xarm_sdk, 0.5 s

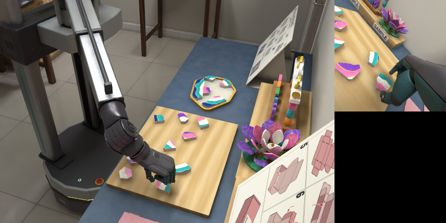R 762 -384 860, 2 2 -100, 87 50 3, 29, tips 15 15 122, 15 80 123, 6 36 87, -9 31 78, -18 32 70. Base. Camera 1160 -957 1682, -44 65 -62, 83 56 0
arm.set_servo_cartesian([762.1, -384.0, 859.8, 178.5, -0.2, 119.9])
arm.set_gripper_position(261)
arm.move_thumb(14.8, 14.6, 121.9)
arm.move_index(15.4, 80.2, 123.0)
arm.move_middle(6.0, 36.1, 86.9)
arm.move_ring(-8.5, 31.5, 78.3)
arm.move_little(-18.1, 31.9, 70.2)
base.move(0.0, 0.0, 0.0)

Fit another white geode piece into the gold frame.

arm.set_servo_cartesian([762.4, -383.3, 853.4, 178.5, -0.1, 120.3])
arm.set_gripper_position(262)
arm.move_thumb(14.9, 13.8, 121.6)
arm.move_index(15.2, 79.5, 122.9)
arm.move_middle(5.9, 36.2, 87.1)
arm.move_ring(-8.6, 31.6, 77.6)
arm.move_little(-17.6, 32.6, 71.1)
